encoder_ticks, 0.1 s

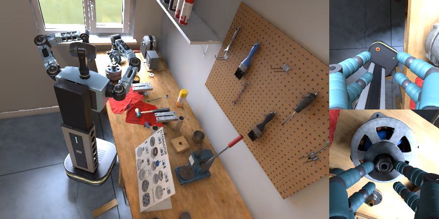R joints 104 9 -88 65 101 -100 -5, 525 -16 164, -1 0 -100, 47 89 0, 30, tips 18 -23 131, 19 23 131, -19 22 131, -19 -22 131. L joints 114 52 -88 114 -69 103 6, 398 181 200, 2 2 -100, 51 -86 0, 36, tips 19 26 131, 19 -26 131, -19 -26 131, -19 25 131. Torso joints 674. Base. Camera -919 -617 1281, 69 3 -72, 24 -95 19
3231,2153,1047,2787,3199,914,1987,30,18,-23,131,19,23,131,-19,22,131,-19,-22,131,3349,2635,1050,3348,1269,3223,2115,36,19,26,131,19,-26,131,-19,-26,131,-19,25,131,674,0,0,2048

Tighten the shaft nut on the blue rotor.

3228,2124,1051,2754,3192,913,1540,30,18,-23,131,19,23,131,-19,22,131,-19,-23,131,3350,2635,1051,3348,1269,3223,2115,36,19,26,131,19,-26,131,-19,-25,131,-19,25,130,674,0,0,2048
